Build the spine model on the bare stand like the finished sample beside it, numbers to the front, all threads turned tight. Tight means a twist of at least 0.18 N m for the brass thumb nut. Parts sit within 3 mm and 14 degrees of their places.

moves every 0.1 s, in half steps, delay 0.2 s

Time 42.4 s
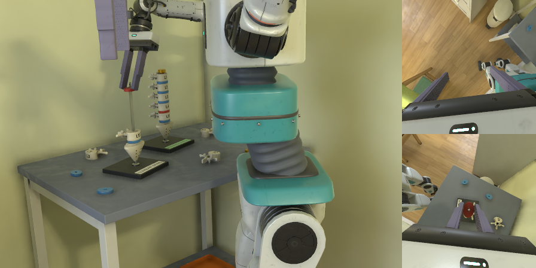C515 R440569647479590463413500550034e523519698 L464524467500600500499500600128e531474437

R499564502
R500570500
R500570500
R500564500
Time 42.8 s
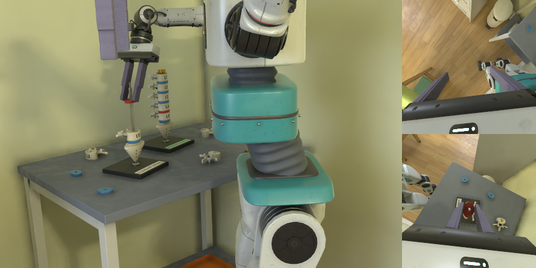C515 R440579647480591463413501549034e524519698 L464524467500600500499500600128e531474437

R500558500
R500548500
R500538500
R500528500
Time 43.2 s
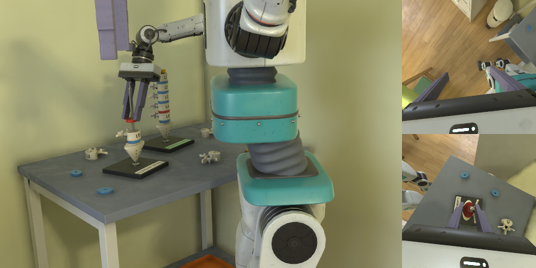C515 R440594647479590463413501550034e523519698 L464524467500600500499500600128e531474437

R500518500502500501517
hold
R502502501500500500500
hold
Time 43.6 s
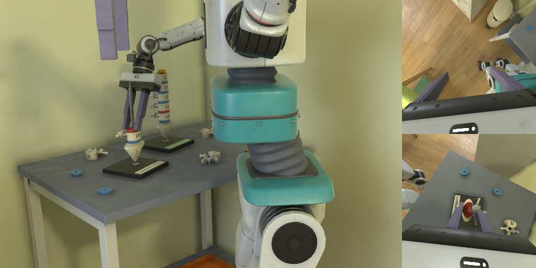C515 R440601647479591463413500549034e521520698 L464524467500600500499500600128e531474437

R500500500
hold
hold
R500472500
R500442500
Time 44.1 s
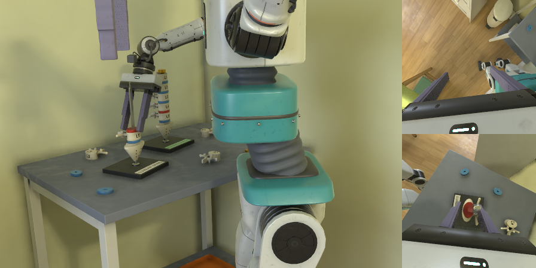C515 R440601647479590463413500549051e521520698 L464524467500600500499500600128e531474437

R500412500
R498390499
R500380500
R500378500500502500500
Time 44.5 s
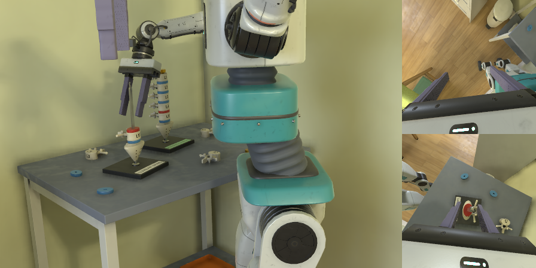C515 R440586647479590463413500550051e524519698 L464524467500600500499500600128e531474437

R501382506498516499500
R505394514500534497500
R511424529501552498500e516508499 Le500500500
R517454543501566498500e531516499
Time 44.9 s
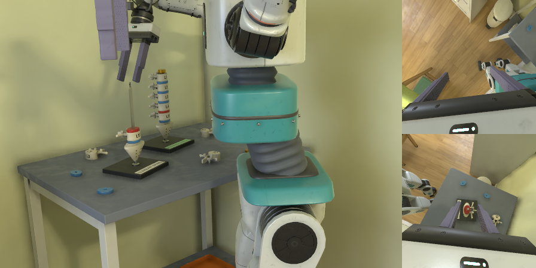C515 R440559648476590465418500557051e524518698 L464524467500600500499500600128e531474437

R523478556501572498500
R528496559500572497500
R531506562500570497500
R535514565501570498500
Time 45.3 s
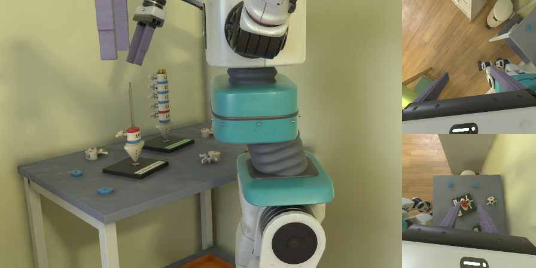C515 R444550658463591482456500590051e530521698 L464524467500600500499500600128e531474437

R540524566501572498500e551518489
R541530565500572497500e544514489
R544534564500570497500e543510487
R548538562500570497500e541508486
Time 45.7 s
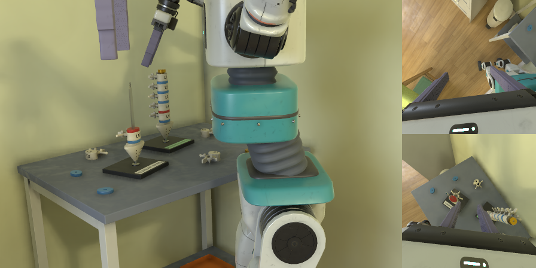C515 R453554673460591504509500600051e542524696 L464524467500600500499500600128e531474437

R549540561500572497500e537504488
R553544559500572497500e533500487
R556548558498570499500e532498484
R557550557498570499500e528498486
